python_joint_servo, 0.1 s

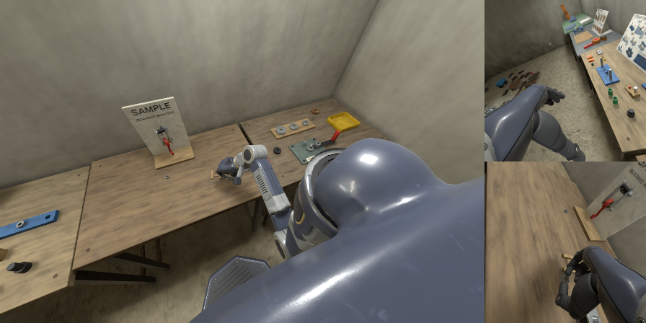R joints 47 6 -32 101 29 -80 -46, 444 -220 867, 0 -1 -100, 84 54 0, 5, tips 18 32 106, 18 60 108, 6 44 64, -10 42 57, -21 41 52. L joints 99 103 -65 119 68 -107 107, 341 480 1214, 25 8 -97, -3 -100 -9, 96, tips 15 12 123, 21 -106 124, 4 -106 125, -13 -107 122, -28 -104 102. Torso joints 654. Base. Head -36 53. Camera 92 -43 1508, 49 -36 -80, -59 -81 0
right.servo_j([0.821, 0.097, -0.562, 1.763, 0.514, -1.389, -0.801])
right.gripper.move(0.005)
right.move_thumb(0.018, 0.032, 0.106)
right.move_index(0.018, 0.060, 0.108)
right.move_middle(0.006, 0.044, 0.064)
right.move_ring(-0.010, 0.042, 0.057)
right.move_little(-0.021, 0.041, 0.052)
left.servo_j([1.722, 1.796, -1.129, 2.084, 1.195, -1.860, 1.860])
left.gripper.move(0.096)
left.move_thumb(0.015, 0.012, 0.123)
left.move_index(0.021, -0.106, 0.124)
left.move_middle(0.004, -0.106, 0.125)
left.move_ring(-0.013, -0.107, 0.122)
left.move_little(-0.028, -0.104, 0.102)
torso.move(0.654)
base.move(0.000, 0.000, 0.000)
head.move(-0.635, 0.920)

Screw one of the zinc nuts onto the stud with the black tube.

right.servo_j([0.911, 0.228, -0.583, 1.661, 0.617, -1.424, -0.855])
right.gripper.move(0.000)
right.move_thumb(0.018, 0.034, 0.104)
right.move_index(0.018, 0.056, 0.106)
right.move_ring(-0.010, 0.043, 0.057)
left.servo_j([1.721, 1.798, -1.126, 2.083, 1.197, -1.862, 1.859])
torso.move(0.653)
